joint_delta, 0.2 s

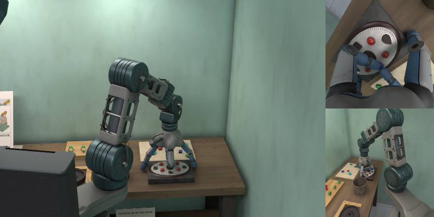R joints 37 -11 16 119 0 46 -40, 491 -249 20, 0 0 -100, 97 23 0, 7, tips 0 -13 126, 99 0 155, 0 13 125, -98 0 155. Torso joints 502. Base. Camera -1012 -436 951, 90 13 -42, 14 -99 1

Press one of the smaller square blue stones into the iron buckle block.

R500500514504500484499493t500505497i500500500m500492494r500500500 B500500500
